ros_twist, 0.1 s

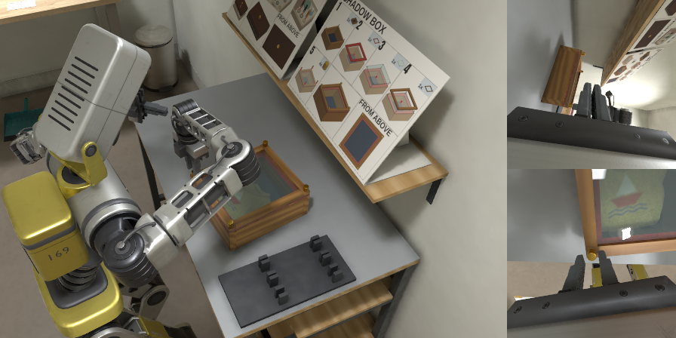R 352 119 936, 0 0 -100, 10 -100 0, 24. L 381 371 965, 64 -77 -3, 2 -3 100, 4. Base. Camera -44 -795 1945, 39 58 -72, 83 -55 0

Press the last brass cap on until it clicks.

right_twist: {linear: {x: 0.000, y: 0.000, z: 0.000}, angular: {x: 0.00, y: 0.00, z: 0.00}}
right_gripper: {position: 0.024}
left_twist: {linear: {x: 0.000, y: 0.000, z: 0.000}, angular: {x: 0.00, y: 0.00, z: 0.00}}
left_gripper: {position: 0.007}
cmd_vel: {linear: {x: 0.000, y: 0.000}, angular: {z: 0.00}}
